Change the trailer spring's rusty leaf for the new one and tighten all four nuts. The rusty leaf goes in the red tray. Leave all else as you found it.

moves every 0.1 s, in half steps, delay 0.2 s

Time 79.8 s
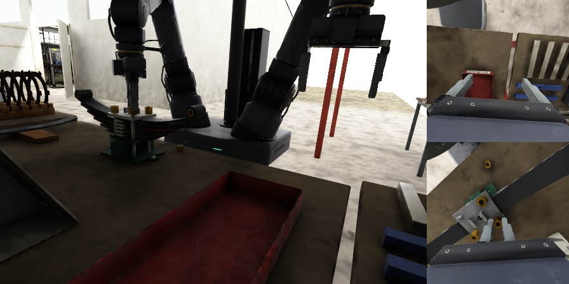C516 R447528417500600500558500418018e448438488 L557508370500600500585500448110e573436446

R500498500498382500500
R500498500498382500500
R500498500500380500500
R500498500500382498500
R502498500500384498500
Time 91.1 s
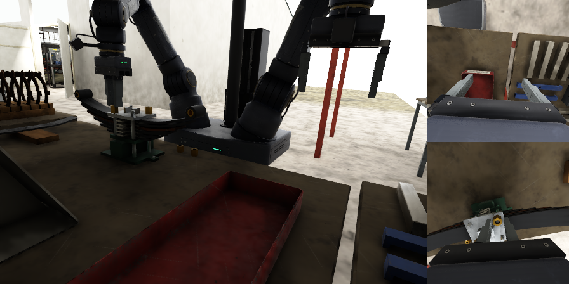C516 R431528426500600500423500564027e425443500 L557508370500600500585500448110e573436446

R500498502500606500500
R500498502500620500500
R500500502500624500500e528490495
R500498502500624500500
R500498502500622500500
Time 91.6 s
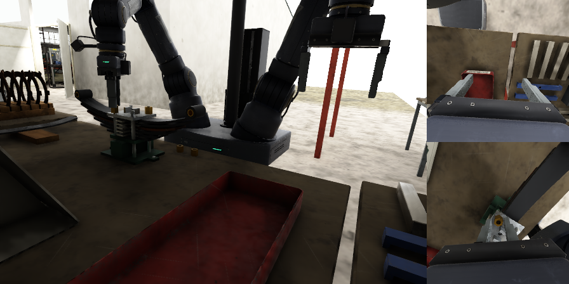C516 R431528425500600500499500600027e429441498 L557508370500600500585500448110e573436446

R498498502500622500500
R498500502500622500500
R500498502500622500500
R500498502500622500500
R500498502500624500500
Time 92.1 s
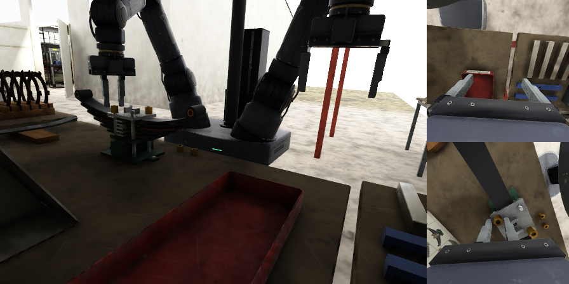C516 R431528425500600500588500548027e435439497 L557508370500600500585500448110e573436446

R500500502500626500500
R500500502500622500500
R500500502500622500500
R501498504500622500500
R501498504500624500500
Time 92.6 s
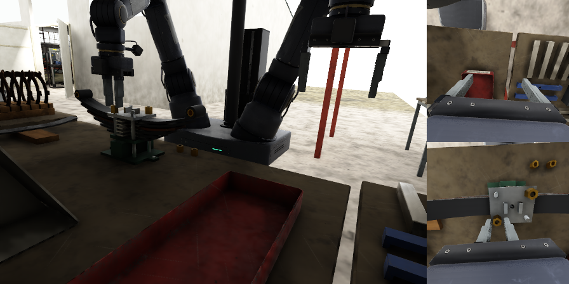C516 R431528425500600500583500445027e440438496 L557508370500600500585500448110e573436446

R500498502500624500500
R500500502500622500500
R500498502498622500500
R500498502498622500500
R500498502500624500500e538496487
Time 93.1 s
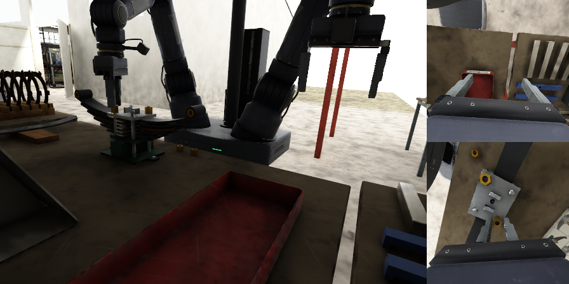C516 R431528425500600500490500401027e446436495 L557508370500600500585500448110e573436446

R500500502500620500485
R500500502500602500500
R498500502500574500500
R498498502500540500500
R500498502500512500500
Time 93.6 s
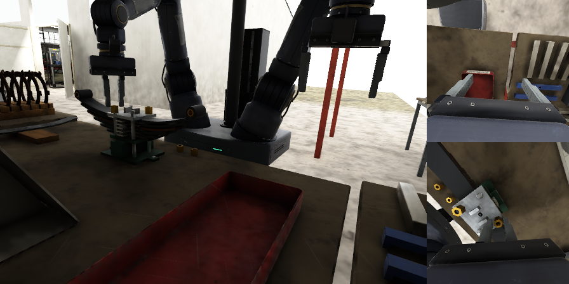C516 R431528425500600500411500454019e454435492 L557508370500600500585500448110e573436446

R501498504500476500500
R501498504500446500493
R501498504500414500504
R498498502500390500500
R498498502500378500500
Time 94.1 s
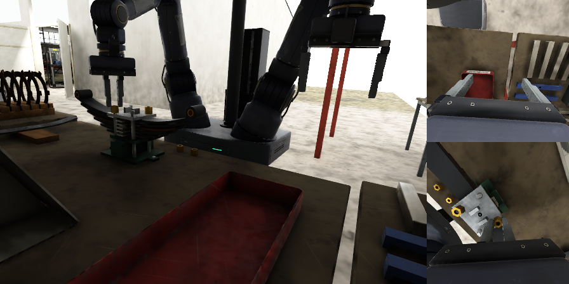C516 R431528425500600500418500443018e454435492 L557508370500600500585500448110e573436446

R498498502500378500500
R498498500500376500500
R498498500500376500500
R498498498500376500500
R498498498498376498500
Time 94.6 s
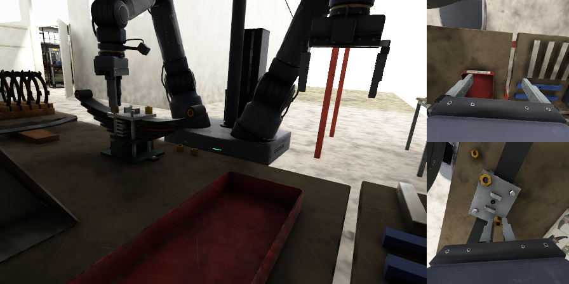C516 R431528426500600501509501400018e447436495 L557508370500600500585500448110e573436446

R497498496498378498500
R497498496498376500500
R499498496498378500500
R499498496498376500500
R501498496498376498500
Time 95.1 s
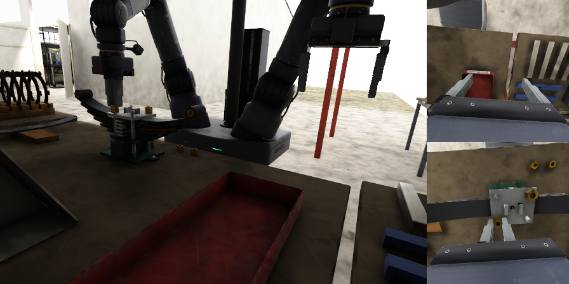C516 R431528426500600501592500461018e440437496 L556508370500600500585500448110e573436446

R501498496498378498500
R503498495498376498500
R503498495498376498500
R503498495498374498500
R505498495498376498500
